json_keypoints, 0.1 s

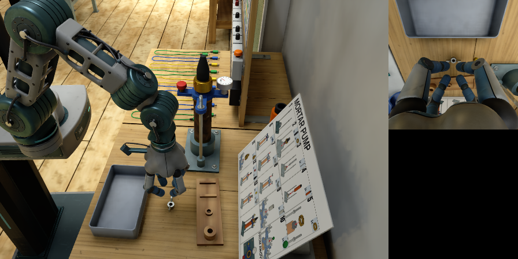R 469 -243 96, 0 0 -100, 78 63 0, 28, tips 0 -24 157, 22 0 157, 0 23 157, -22 0 157. Base. Camera 542 -793 794, 0 74 -67, 100 -1 -1
{"arm": {"points": [468.2, -243.3, 215.6, 450.1, -258.6, 95.6, 487.3, -228.3, 95.7], "thumb": [0.0, -24.0, 157.1], "index": [21.6, 0.0, 156.9], "middle": [0.0, 22.9, 157.5], "ring": [-21.8, 0.0, 156.9]}, "base": [0.0, 0.0, 0.000]}

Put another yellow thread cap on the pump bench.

{"arm": {"points": [469.7, -240.5, 271.5, 450.9, -255.6, 151.6, 488.2, -225.2, 151.5], "thumb": [0.0, -23.9, 157.1], "index": [22.6, 0.0, 157.5], "middle": [0.0, 23.8, 158.2], "ring": [-22.8, 0.0, 157.4]}}
